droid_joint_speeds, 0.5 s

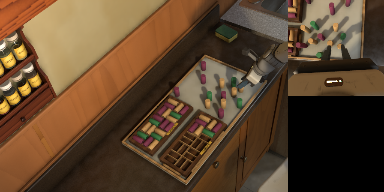R joints 25 4 136 53 25 -88, 474 -110 993, 50 14 -86, 29 -96 0, 33. Torso joints 475. Base. Camera -170 787 2174, 56 -36 -74, -66 -74 -14

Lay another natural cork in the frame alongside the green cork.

[0.14, 0.05, 0.04, 0.51, 0.10, -0.64, 0.70, 0.000, 0.000, 0.000, 0.000]
